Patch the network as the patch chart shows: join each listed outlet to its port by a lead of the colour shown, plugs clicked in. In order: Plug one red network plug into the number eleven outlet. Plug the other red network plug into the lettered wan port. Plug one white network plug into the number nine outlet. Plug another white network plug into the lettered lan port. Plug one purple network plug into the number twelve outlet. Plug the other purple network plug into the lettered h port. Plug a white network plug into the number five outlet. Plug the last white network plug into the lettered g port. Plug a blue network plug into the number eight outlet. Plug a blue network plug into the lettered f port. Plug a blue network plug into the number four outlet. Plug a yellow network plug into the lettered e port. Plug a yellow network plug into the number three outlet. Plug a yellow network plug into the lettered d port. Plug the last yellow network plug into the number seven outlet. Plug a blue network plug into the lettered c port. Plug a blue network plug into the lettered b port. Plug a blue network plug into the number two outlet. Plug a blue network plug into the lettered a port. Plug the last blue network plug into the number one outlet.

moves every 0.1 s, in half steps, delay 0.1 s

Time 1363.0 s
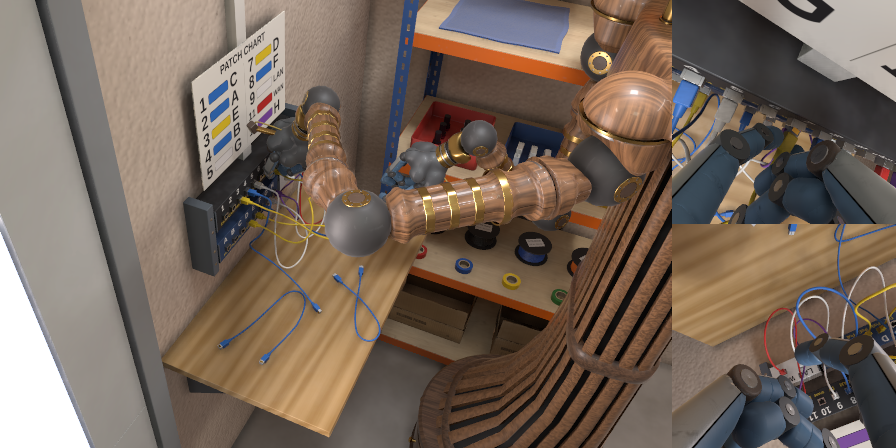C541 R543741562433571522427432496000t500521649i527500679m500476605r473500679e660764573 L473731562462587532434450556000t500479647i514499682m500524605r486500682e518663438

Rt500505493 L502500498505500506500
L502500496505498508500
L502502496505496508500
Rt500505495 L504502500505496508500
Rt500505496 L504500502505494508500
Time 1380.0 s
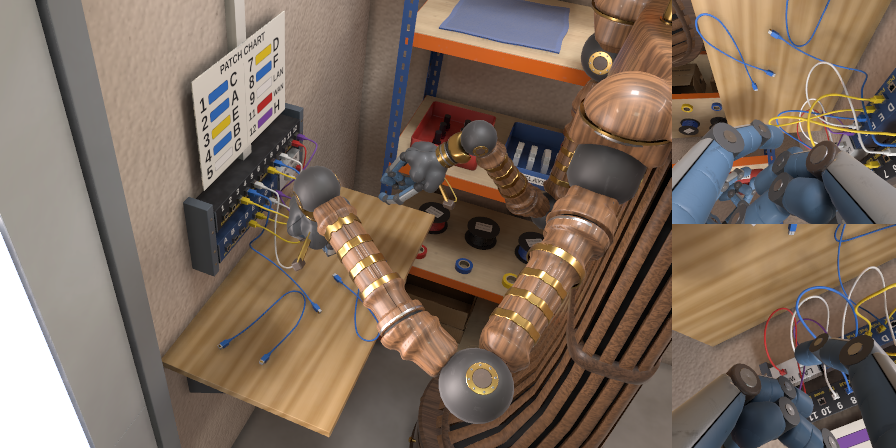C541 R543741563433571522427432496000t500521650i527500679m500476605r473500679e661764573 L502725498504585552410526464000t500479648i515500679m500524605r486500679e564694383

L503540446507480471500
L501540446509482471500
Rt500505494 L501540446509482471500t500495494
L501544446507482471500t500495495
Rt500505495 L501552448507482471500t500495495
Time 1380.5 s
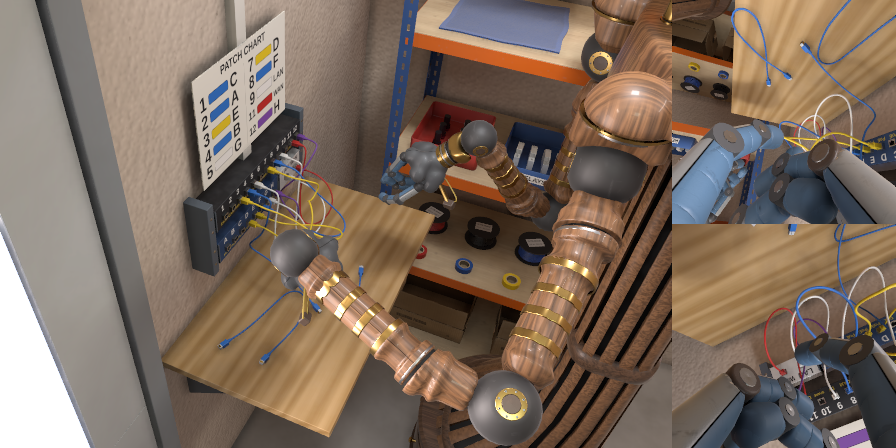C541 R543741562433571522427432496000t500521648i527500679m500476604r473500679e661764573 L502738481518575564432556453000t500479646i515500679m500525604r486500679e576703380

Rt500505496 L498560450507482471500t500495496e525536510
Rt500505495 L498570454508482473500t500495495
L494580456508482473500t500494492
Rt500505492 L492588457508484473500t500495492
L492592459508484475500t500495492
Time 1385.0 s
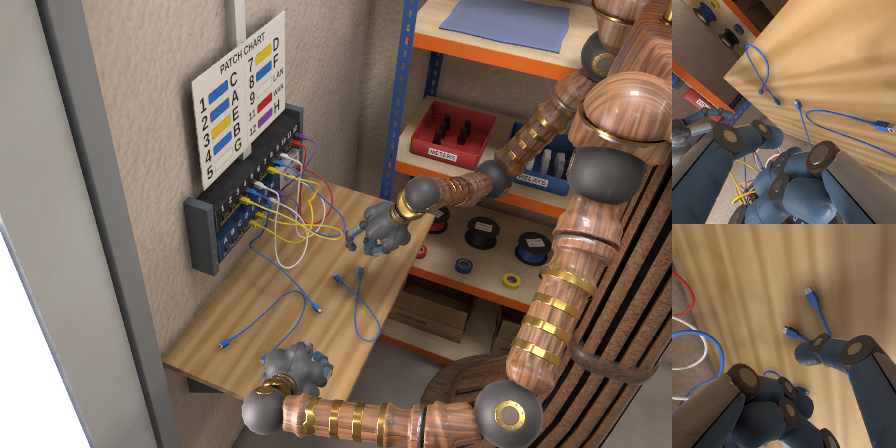C541 R530777541461588527510534406000t500521649i527500679m500476604r473500679e623755595 L499779457526552581484586451000t500479647i515500679m500524605r486500679e582719388

R481522494515472483500t500505495
R483522493515472483500
R484522495513474483500 Lt500495494
R482526498511476483500t500505492 Lt500495495
R482532502509480487500 Lt500495496
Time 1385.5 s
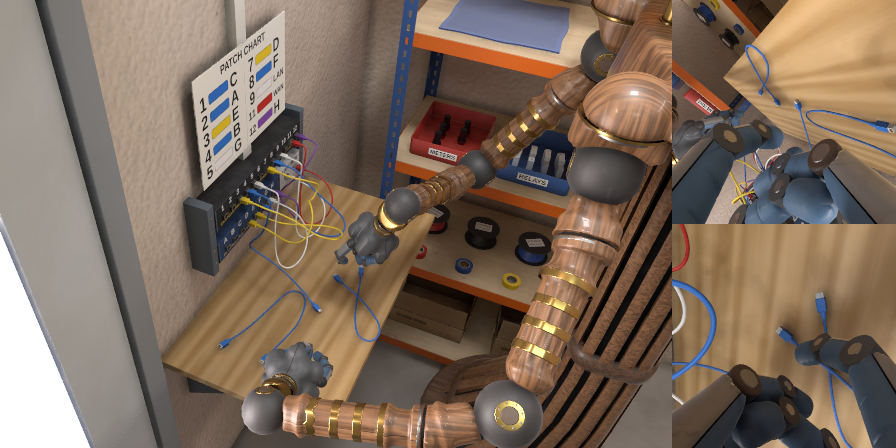C541 R525784539469590531540542418000t500521649i527500679m500476605r473500679e610749597 L499779457526552581484586451000t500479646i515500679m500525604r486500679e582719388

R484536505505484492500 Lt500495496
R487538509503488494500t500505494
R487536511504492496500 Lt500494492
R491532511t500505495 Lt500495492
R495524510t500505496 Lt500495492
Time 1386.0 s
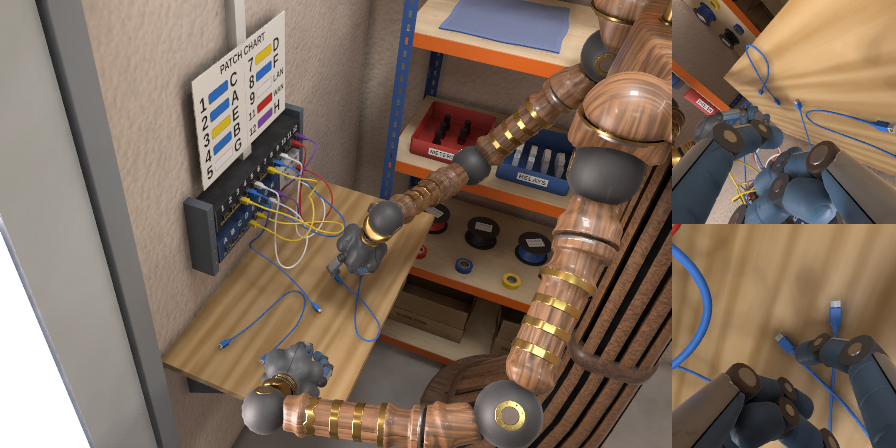C541 R520794541473591533553542427000t500521648i527500679m500475604r473500679e606746597 L499779457526552581484586451000t500479647i515500679m500524605r486500679e582719388

R497516508t500505495
R500508504
Rt500505492
R502498502 Lt500495495
Rt500505493 Lt500495495
R502500502 Lt500495496
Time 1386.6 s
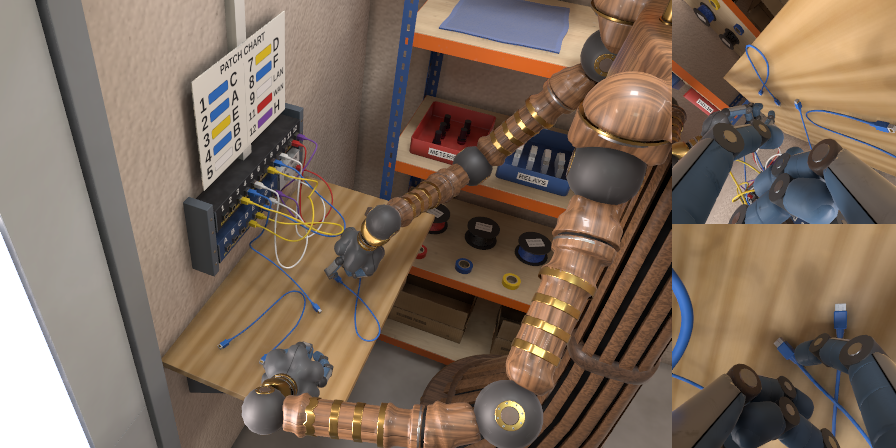C541 R519798542472591532553542426000t500521648i527500679m500476605r473500679e607747598 L499779457526552581484586451000t500479647i515500679m500525604r486500679e582719388

R500506504500498498500 Lt500495495
R499516506t500505495 Lt500494492
R495526508502500498500t500505496 Lt500495492
R493532511502500498500t500505495 Lt500495492
R493528511 Lt500495493
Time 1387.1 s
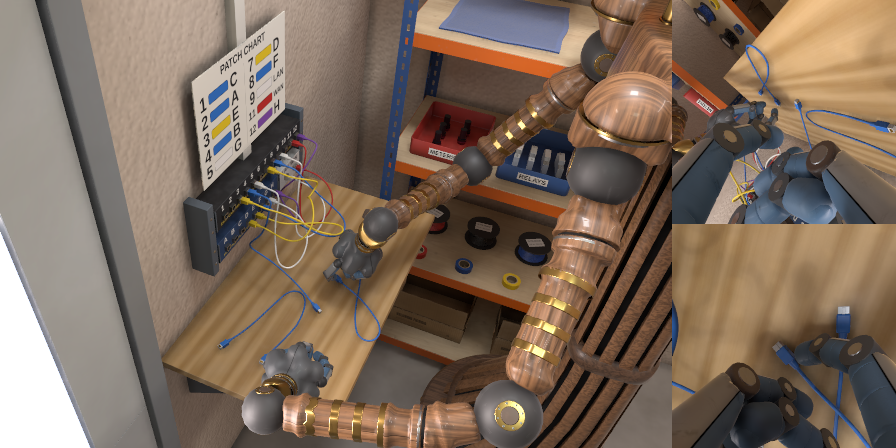C541 R518801544474591533554542427000t500520650i527500679m500475604r473500679e607747598 L499779457526552581484586451000t500479647i515500679m500524605r486500679e582719388

R497522508500498500500t500506492
R499516506 Lt500495494
R501510506 Lt500495495
Lt500495495
Rt500505494 Lt500495496
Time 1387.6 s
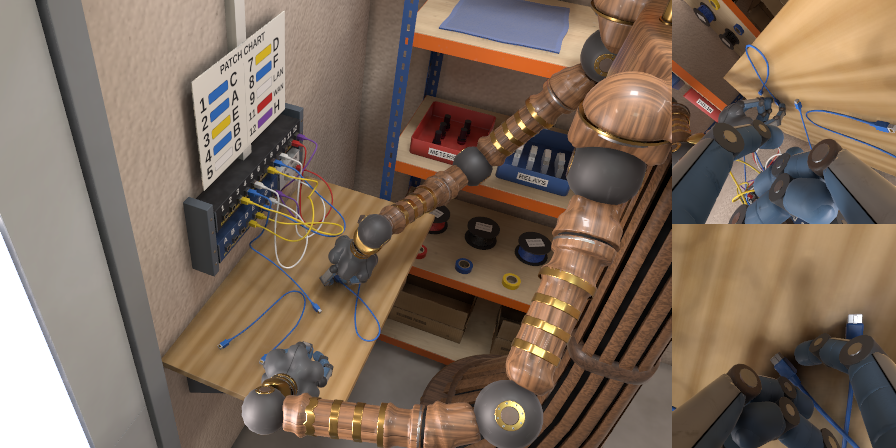C541 R516808545474591533555542428000t500521648i527500679m500476605r473500679e607747598 L499779457526552581484586451000t500479647i515500679m500525604r486500679e582719388

Rt500505494 Lt500495495
Rt500505495 Lt500495492
Ri492500500r508500500
Lt500495492
Rt500505492i492500500r508500500
Ri492500500r508500500
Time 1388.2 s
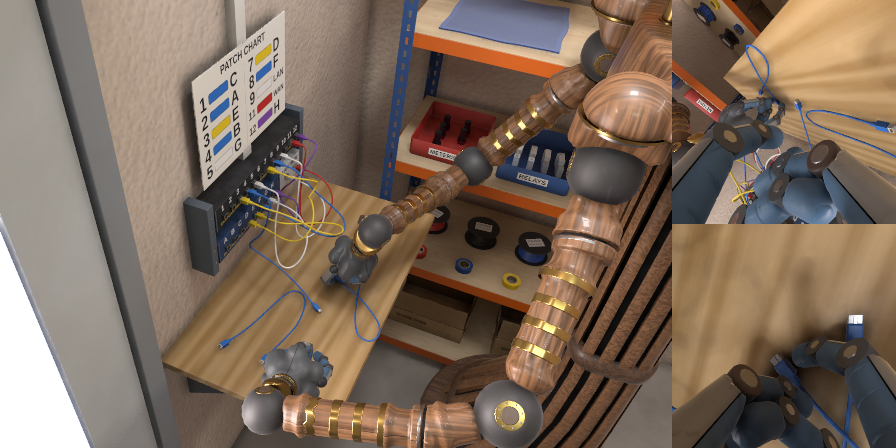C541 R516808545474591533555542428000t500521650i524500679m500476605r475500679e608747598 L499779457526552581484586451000t500479646i515500679m500524604r486500679e582719388

Ri492500499r508500499 Lt500495495
Rt500505494i492500499r508500499
Ri492500499r508500499 Lt500495495
Rt500505495i492501499r508500499 Lt500495496
Lt500495495
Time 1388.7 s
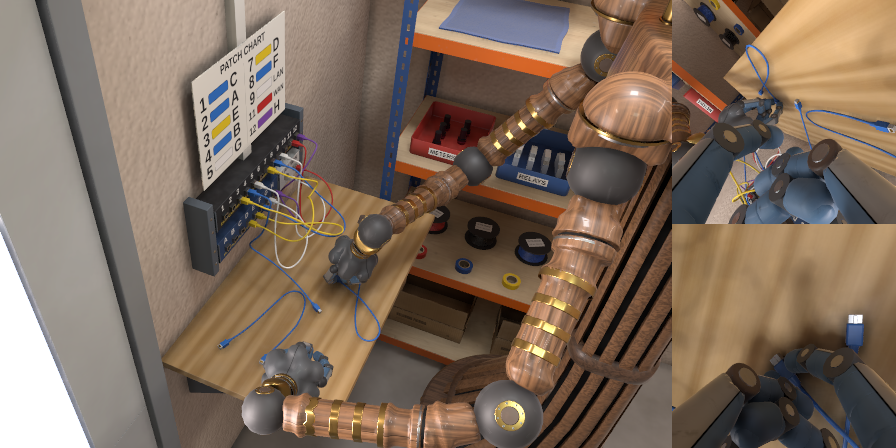C541 R516807545474591533555542428000t500521648i515500680m500476605r485500680e608747598 L499779457526552581484586451000t500479648i515500679m500525604r486500679e582719388

Rt500505492i489502496r511501496 Lt500495492
hold
Rt500505492 Lt500495492
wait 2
R502498500 Lt500495495
R502492500
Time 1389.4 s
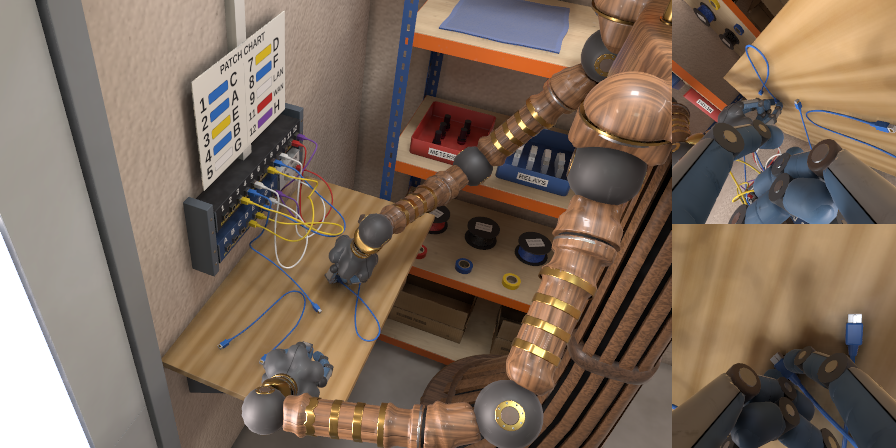C541 R517807545474591533555542428000t500521646i514500682m500476604r486500682e607747598 L499779457526552581484586451000t500479646i515500679m500525604r486500679e582719388

R504482498 Lt500495495
R506472495t500505496 Lt500495496
R508468495 Lt500495495
R507470493t500505493 Lt500495492
R506476495
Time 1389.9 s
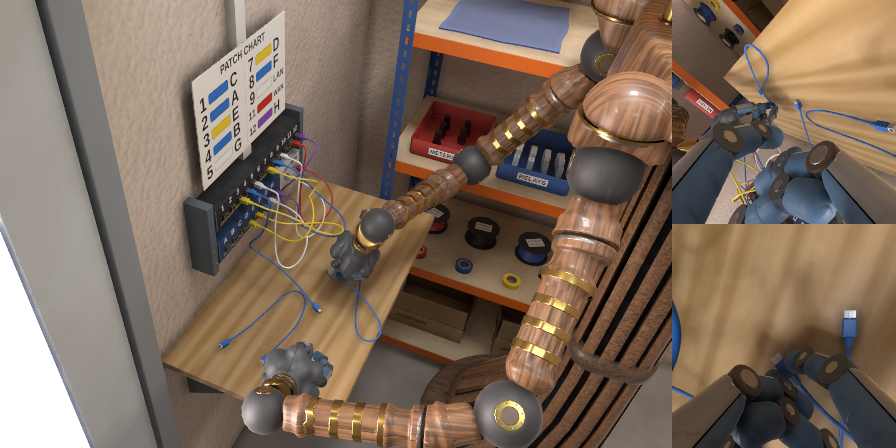C541 R517802544474591533555542428000t500521648i514501682m500476605r486501682e607746598 L499779457526552581484586451000t500479648i515500679m500524605r486500679e582719388

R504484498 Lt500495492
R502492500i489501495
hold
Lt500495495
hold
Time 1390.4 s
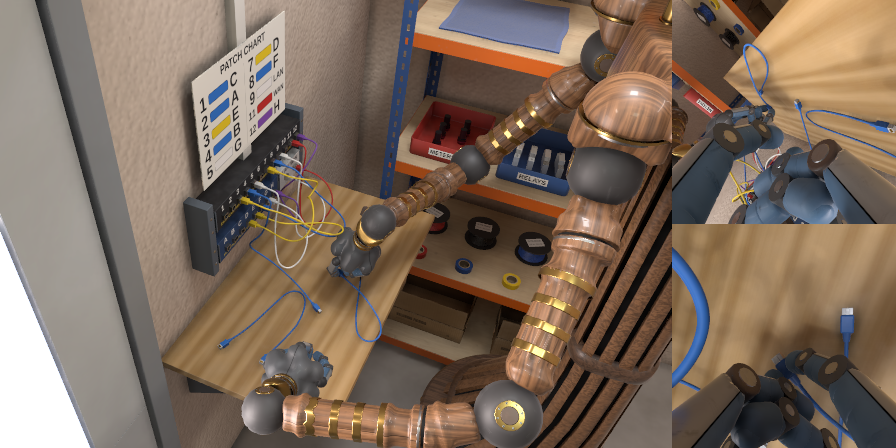C541 R517798543474591533555542428000t500521646i514502682m500476604r486501682e606746598 L499779457526552581484586451000t500479646i515500679m500525604r486500679e582719388

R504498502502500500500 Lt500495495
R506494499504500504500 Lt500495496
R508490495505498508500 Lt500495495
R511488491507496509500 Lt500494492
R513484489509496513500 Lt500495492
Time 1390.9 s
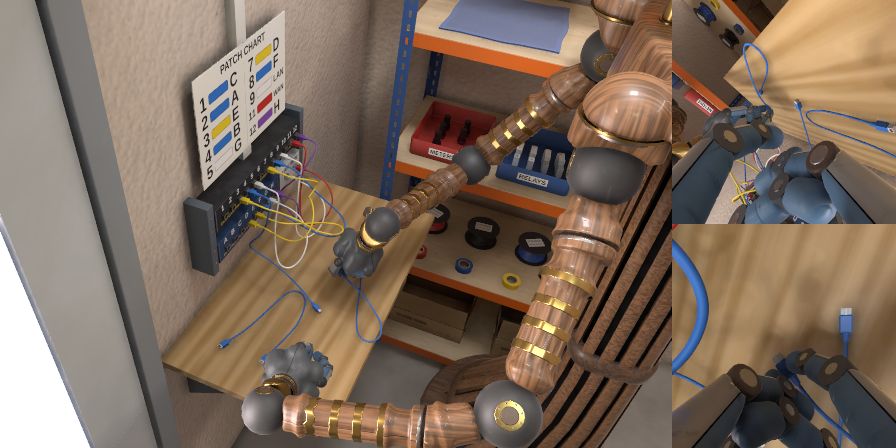C541 R518797543470589535554546430000t500521645i514502682m500476605r486501682e606746597 L499779457526552581484586451000t500479648i515500679m500524605r486500679e582719388

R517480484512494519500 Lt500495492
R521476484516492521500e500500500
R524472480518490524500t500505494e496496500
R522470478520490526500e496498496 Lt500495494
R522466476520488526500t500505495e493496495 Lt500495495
